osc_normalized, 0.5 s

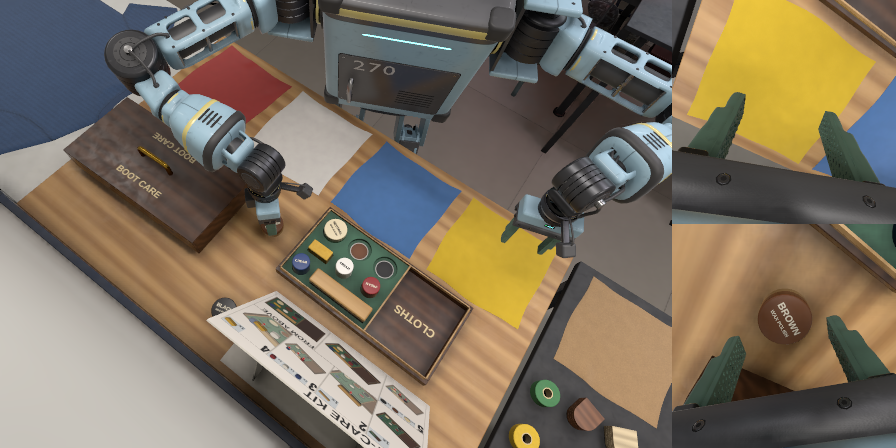R 403 -231 68, 0 0 -100, 95 32 0, 73. L 413 319 182, 9 -1 -100, -16 -99 -1, 67. Base. Camera 813 -58 969, -42 -2 -91, -17 98 6

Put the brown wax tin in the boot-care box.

[0.001, 0.000, -0.204, 0.000, 0.000, 0.000, -0.25, 0.000, 0.000, 0.000, 0.000, 0.000, 0.000, -0.21, 0.000, 0.000, 0.000]
